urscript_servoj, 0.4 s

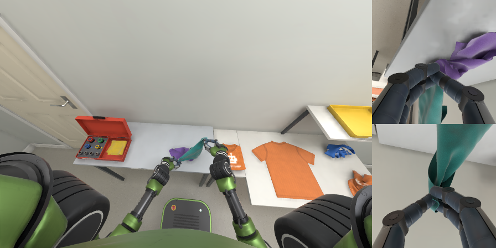R joints -24 -25 129 -46 -51 -62, 479 -94 273, 74 45 -50, -51 86 0, 0, tips 0 -5 146, 12 3 147, -12 3 147. L joints -21 -28 107 -35 -29 -90, 401 87 77, 39 -48 -78, 83 55 8, 0, tips 0 3 145, 12 0 146, -12 -2 148. Torso joints 754. Base. Camera 104 6 951, 59 5 -81, 8 -100 0
servoj([-0.4197, -0.4428, 2.2516, -0.7963, -0.8967, -1.0744]) # right
rq_move(255) # right
set_thumb([0.000, -0.005, 0.146]) # right
set_index([0.012, 0.003, 0.147]) # right
set_middle([-0.012, 0.003, 0.147]) # right
servoj([-0.3584, -0.4903, 1.8748, -0.6111, -0.5040, -1.5708]) # left
rq_move(255) # left
set_thumb([0.000, 0.003, 0.145]) # left
set_index([0.012, 0.000, 0.146]) # left
set_middle([-0.012, -0.002, 0.148]) # left
set_torso([0.754])
set_base([0.000, 0.000, 0.0000])

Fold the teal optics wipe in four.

set_thumb([0.000, 0.017, 0.133]) # right
set_index([0.012, -0.016, 0.138]) # right
set_middle([-0.012, -0.015, 0.138]) # right
rq_move(227) # left
set_thumb([0.000, 0.022, 0.146]) # left
set_index([0.012, -0.016, 0.146]) # left
set_middle([-0.012, -0.017, 0.146]) # left
